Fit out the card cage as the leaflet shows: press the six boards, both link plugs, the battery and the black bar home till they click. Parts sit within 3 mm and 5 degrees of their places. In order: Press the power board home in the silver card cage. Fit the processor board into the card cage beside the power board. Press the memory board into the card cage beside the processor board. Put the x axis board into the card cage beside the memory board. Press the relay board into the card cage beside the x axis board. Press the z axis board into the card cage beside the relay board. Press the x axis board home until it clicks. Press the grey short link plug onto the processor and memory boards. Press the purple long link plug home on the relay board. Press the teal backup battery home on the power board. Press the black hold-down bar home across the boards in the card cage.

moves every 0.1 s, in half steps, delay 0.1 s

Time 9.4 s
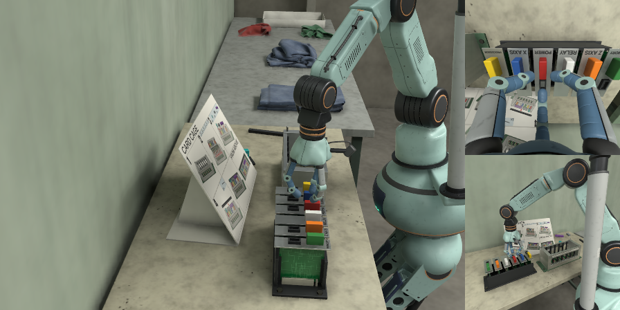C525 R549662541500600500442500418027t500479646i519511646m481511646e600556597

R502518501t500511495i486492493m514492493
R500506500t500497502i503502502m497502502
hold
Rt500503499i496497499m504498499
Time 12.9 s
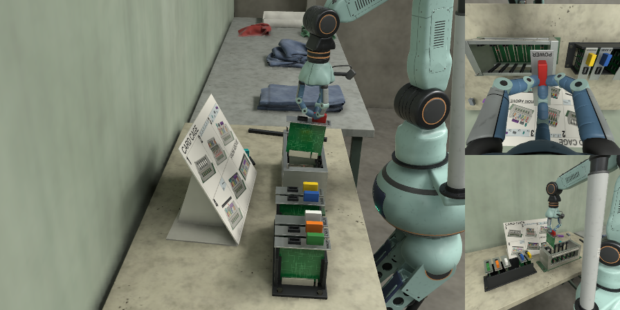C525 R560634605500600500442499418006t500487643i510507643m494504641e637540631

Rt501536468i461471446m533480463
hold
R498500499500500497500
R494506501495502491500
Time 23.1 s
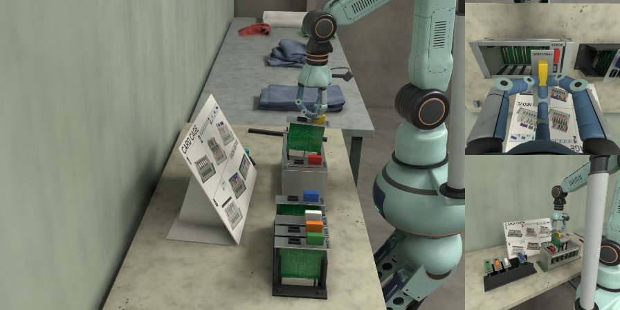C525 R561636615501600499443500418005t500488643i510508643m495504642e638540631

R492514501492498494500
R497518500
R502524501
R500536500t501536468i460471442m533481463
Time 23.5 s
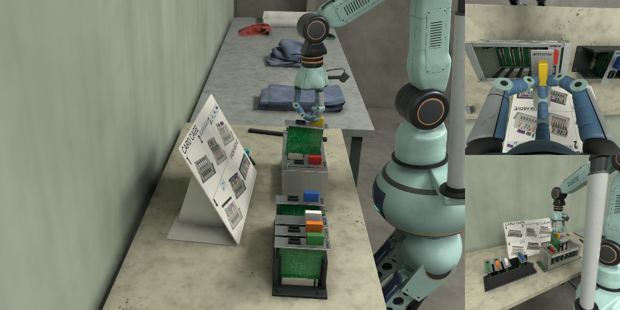C525 R560639615504600495443499418004t500488643i511507643m496503641e635540630

R496556499t501536468m530483466
R492570501t500535470i458475449m529482461
R486578502t500529477i462481456m516489483
R490502500500500500500t500524483i463481462m496501512
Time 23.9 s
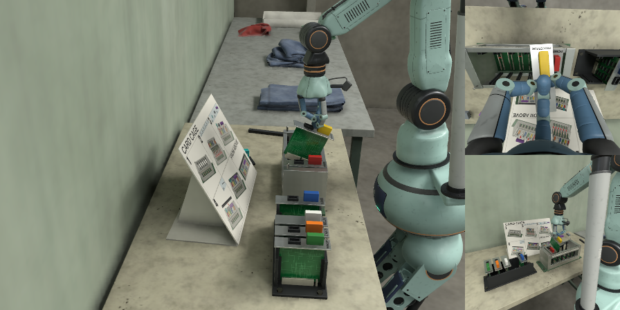C525 R564646615505600495443499418011t500498635i506503637m528485606e633541630

R483500499m488507525
R483502499m492505515
Rt500523480i464477458m502499496
Rt500523480m507495485
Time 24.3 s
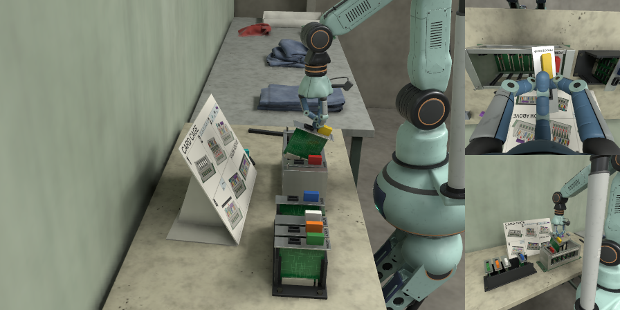C525 R563645615505600495443499418005t500498638i505506639m520489624e634541630

Rt500522482i466477462m504497491
R489512501501500498500t500518485i469479467m496502505
R492510501t500525482i463476462m499501509
Rt500525481i463476461m501499506
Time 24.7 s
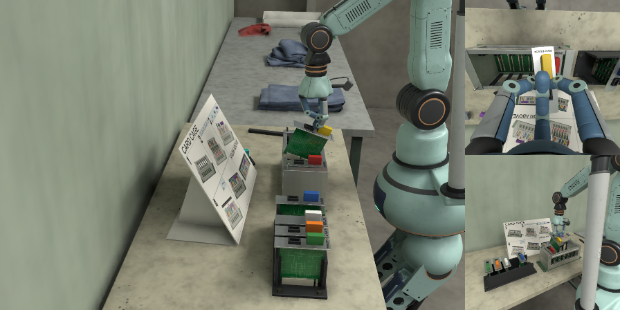C525 R563645615506600495443499418007t500499638i505507639m522487621e634541630

R494508501t500525480i462476459m506496495
Rt500525477i462475455m508495489
R494508501t500525476i461474453
R494506501t500525475i461474451m503499498
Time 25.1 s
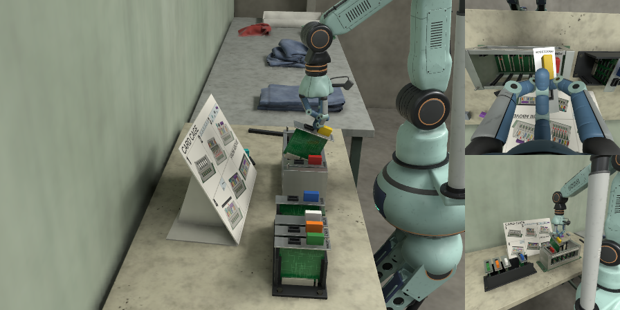C525 R563644615506600495444499417014t500501639i503509641m529483614e635541630

R496506499t500527474i461473450m501500503
R496506499t500520483i467476465m494504512
R497504500t500515489i472478475m490506514
R499506504498502503500t500514491i474478479m490506512
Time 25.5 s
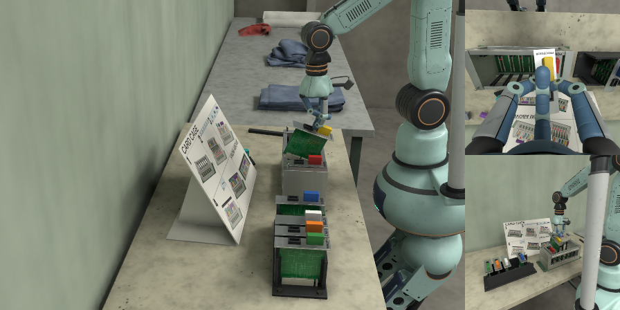C525 R564644614506600495443499418014t500502639i502510641m528484621e635541630

R501508506495502506500t500512494i476479483m492505508
R502510507494502508500t500505499i485485493m487507511
R504512505494502508500t500499502i495492499m481511515
R502510507494504508500t500538464i455471436m521487465
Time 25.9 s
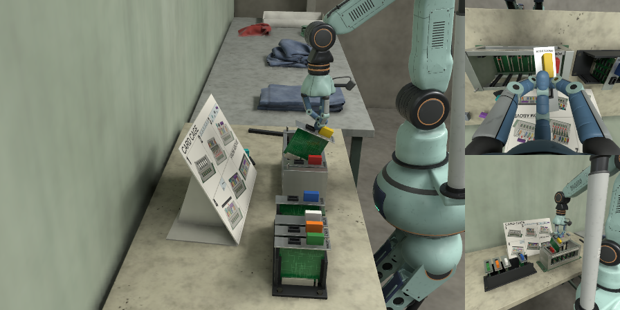C525 R565645615502600491443494418004t500497645i506506646m516491633e639540630

R502510507494504508500t500538465i454473440m524485464
R501510506494502508500t500536467i455473443m521487470
R499514507494502508500t500492504i501492501m466520533
R499514507495502506500t500527475i460464447m488507524
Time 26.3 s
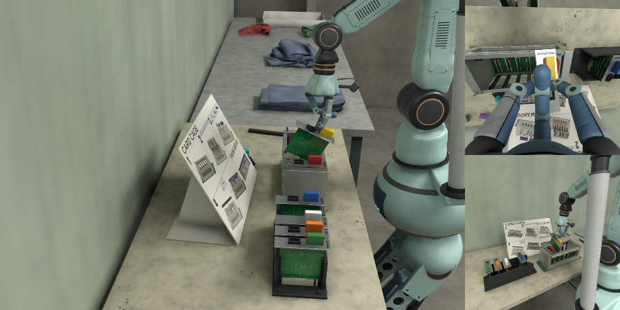C525 R566645616496599486442486420025t500506641i501513645m536479604e644540630

R501514506495504506500t500492504i501490500m464521535
R502510504494504508500t500533471i456469446m516490477
R502512504495502506500t500495502i500493499m477512514
Ri499494499
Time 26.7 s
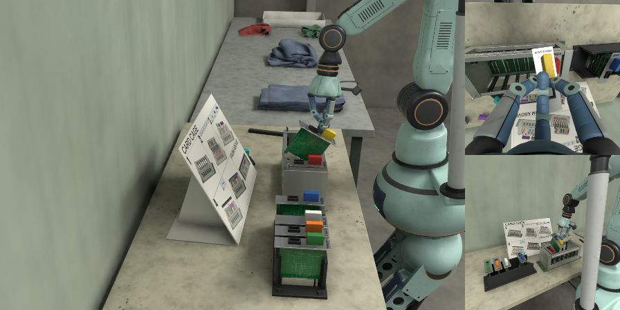C525 R567647617491598481441479422008t500501644i503509647m522488628e647540629

R496506502499502502500
R496504502
hold
R496504502500500500500
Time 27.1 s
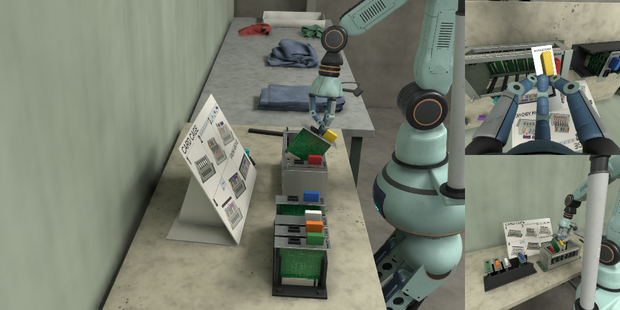C525 R568647618489597480441478422003t500496647i508507649m512494635e648540629

R498506503492502501500t500513493i480486487m497500503
R497508508485504503500t500531477i461476462m515490484
R497508510482506504500t500543461i452470436m527482463
R497508510480506502500t500539467i456472446m522484472
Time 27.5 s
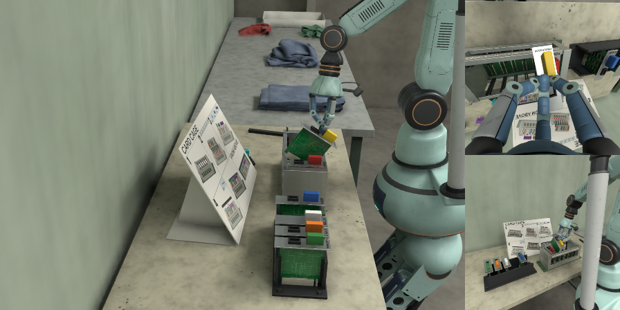C525 R568648619488595471440469426008t500500644i501509647m524489624e647540627

R495510509479504504500t500506497i490486492m482508517
R493512509480506502500t500492504i507490501m463521535
R490512510480506502500m464521533
R491510508482506504500t500532471i465468451m515491478
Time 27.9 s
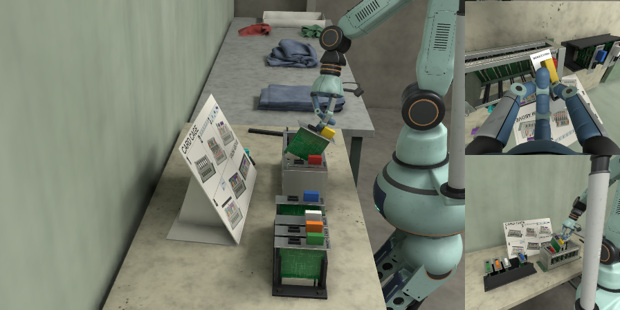C525 R568648621484589457439457434001t500497646i500508646m513495636e644540625

R492510507483510502500t500499501i504494501m483507511
R493510502484514498500t500535471i465470451m521486471
R498508499482514496500t500492503i519499510m476514519
R498506499482514496500t500529475i481477471m511493487
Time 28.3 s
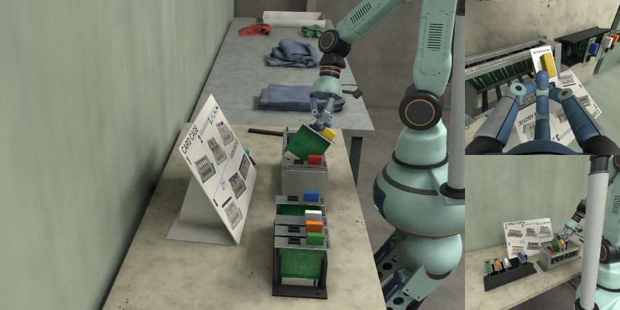C525 R568649621481584448434450444019t500506642i481501633m524486623e639540625

R502502501484514495500t500490505i522501513m472517523
R502502501484514495500
R503502500481514495500i522501513
R502502501484512495500
